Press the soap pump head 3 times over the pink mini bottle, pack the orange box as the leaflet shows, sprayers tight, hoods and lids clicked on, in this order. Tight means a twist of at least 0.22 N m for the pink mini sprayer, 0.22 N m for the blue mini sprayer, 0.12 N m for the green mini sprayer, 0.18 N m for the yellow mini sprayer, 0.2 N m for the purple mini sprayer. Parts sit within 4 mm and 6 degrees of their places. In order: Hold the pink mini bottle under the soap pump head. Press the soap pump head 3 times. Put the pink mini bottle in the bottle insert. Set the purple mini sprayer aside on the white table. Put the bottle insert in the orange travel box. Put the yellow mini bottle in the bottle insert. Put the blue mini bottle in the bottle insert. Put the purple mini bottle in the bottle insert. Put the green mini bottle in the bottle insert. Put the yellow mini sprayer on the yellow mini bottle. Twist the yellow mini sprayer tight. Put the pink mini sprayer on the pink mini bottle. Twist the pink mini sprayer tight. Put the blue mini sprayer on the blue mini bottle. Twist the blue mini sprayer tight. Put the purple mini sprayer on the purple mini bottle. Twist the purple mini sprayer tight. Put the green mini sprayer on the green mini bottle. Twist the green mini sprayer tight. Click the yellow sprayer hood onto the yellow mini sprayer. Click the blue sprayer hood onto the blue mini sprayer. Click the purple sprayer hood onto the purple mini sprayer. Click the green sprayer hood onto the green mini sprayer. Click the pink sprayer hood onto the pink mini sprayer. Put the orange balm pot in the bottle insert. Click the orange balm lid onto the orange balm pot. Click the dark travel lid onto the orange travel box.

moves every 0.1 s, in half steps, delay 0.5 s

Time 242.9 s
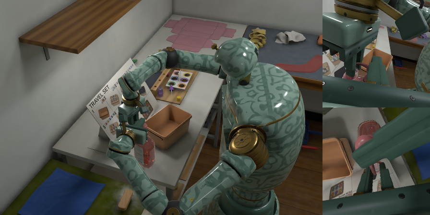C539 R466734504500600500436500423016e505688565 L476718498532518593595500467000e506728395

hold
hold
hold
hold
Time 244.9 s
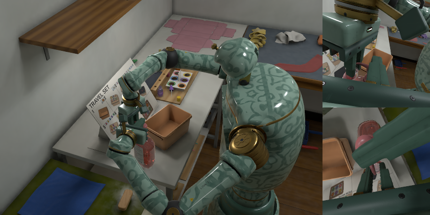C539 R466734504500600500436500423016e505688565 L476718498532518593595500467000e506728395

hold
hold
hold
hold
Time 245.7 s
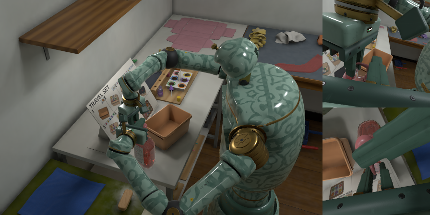C539 R466734504500600500436500423016e505688565 L476718498532518593595500467000e506728395

hold
hold
hold
hold
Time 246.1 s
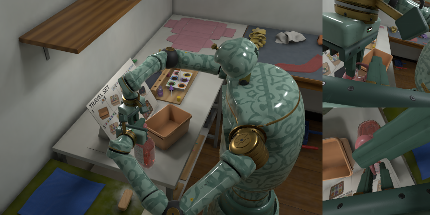C539 R466734504500600500436500423016e505688565 L476718498532518593595500467000e506728395

hold
hold
hold
hold
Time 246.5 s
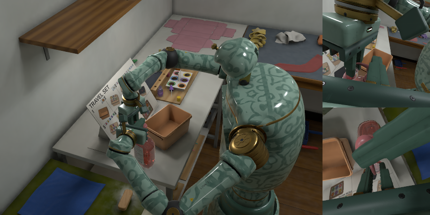C539 R466734504500600500436500423016e505688565 L476718498532518593595500467000e506728395

hold
hold
hold
hold
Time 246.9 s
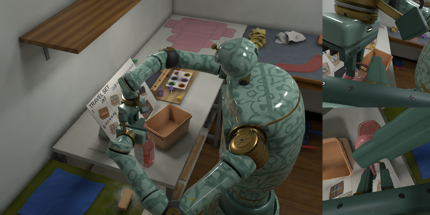C539 R466734504500600500436500423016e505688565 L476718498532518593595500467000e506728395

hold
hold
hold
hold
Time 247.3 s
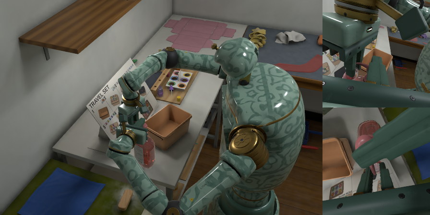C539 R466734504500600500436500423016e505688565 L476718498532518593595500467000e506728395

hold
hold
hold
hold
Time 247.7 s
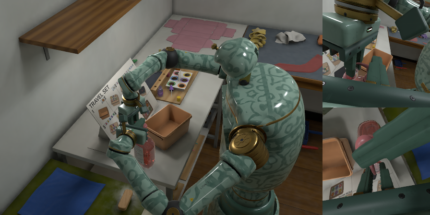C539 R466734504500600500436500423016e505688565 L476718498532518593595500467000e506728395

hold
hold
hold
hold
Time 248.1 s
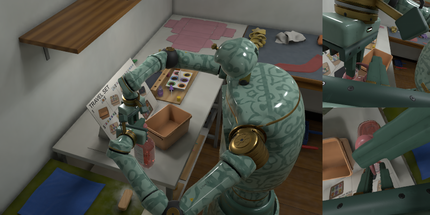C539 R466734504500600500436500423016e505688565 L476718498532518593595500467000e506728395

hold
hold
hold
hold
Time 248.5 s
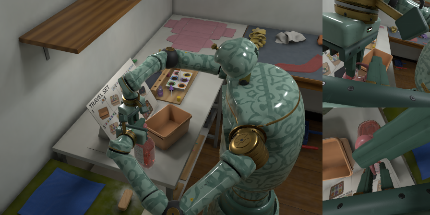C539 R466734504500600500436500423016e505688565 L476718498532518593595500467000e506728395

L500494496
R502498501 L498490490
R498498504 L494486479
R495498506 L491480469
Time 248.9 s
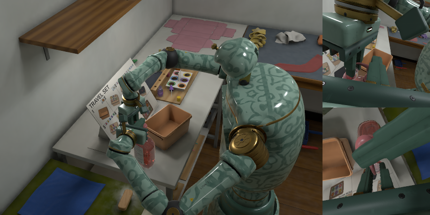C539 R466734504500600500436500423016e505688565 L476718498532518593595500467000e506728395

R488500512 L487476458
R482500518 L484476450497502501500
R483498534 L483480452492502503500
R487498549 L487486458484500506500
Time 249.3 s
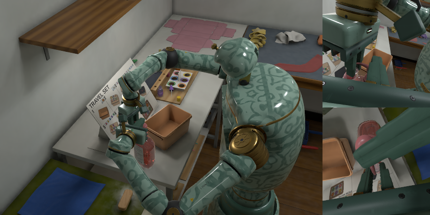C539 R466734504500600500436500423016e505688565 L475717497532518593595500467000e506727394

R495500569e509512551 L492492471473500509500
R502500583 L494496481463500513500
R507498586 L496500489455500514500
R511498574 L499500493452500517500
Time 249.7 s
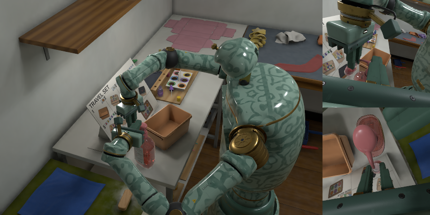C539 R464734507500600500436500423016e505688566 L473713488532518593594500467000e507723390

R508498553 L499500493452500517500
R506498534 L497500492452500517500
R503500517 L496500489452500517500
L498496490451500518500
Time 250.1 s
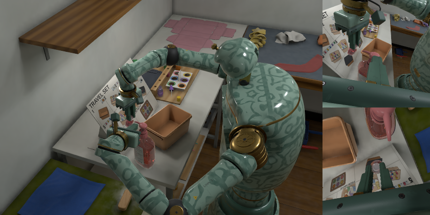C539 R462734521500600500436500423016e507690577 L470711481531537588594500467000e505714388

L499496488451502518500
L497496488452502517500
L496494489452500517500
L496492489452500517500
